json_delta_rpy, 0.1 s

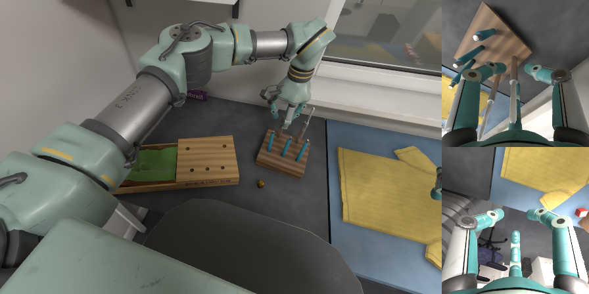R 347 -309 250, 0 0 -100, -17 -99 0, 44, tips 0 -30 147, 26 15 147, -26 15 147. L 587 -13 123, 0 1 -100, 36 93 1, 36, tips 0 26 147, 23 -13 147, -23 -13 147. Base. Head 19 52. Camera 97 23 559, 58 21 -79, 33 -94 0

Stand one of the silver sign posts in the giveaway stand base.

{"left": {"position": {"x": -0.1, "y": -0.3, "z": -2.1}, "grip": 0.26}}
